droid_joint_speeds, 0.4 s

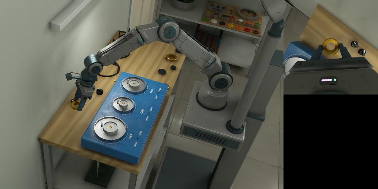R joints -17 47 20 76 -17 42 0, 652 337 116, 24 19 -95, 63 -77 0, 57. Torso joints 538. Base. Camera 142 1412 1246, 15 -74 -66, -95 -29 11

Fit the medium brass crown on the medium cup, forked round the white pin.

[1.15, -0.22, 0.90, 0.74, 0.06, 0.12, -2.01, 0.57, 0.000, 0.000, 0.000, 0.000]
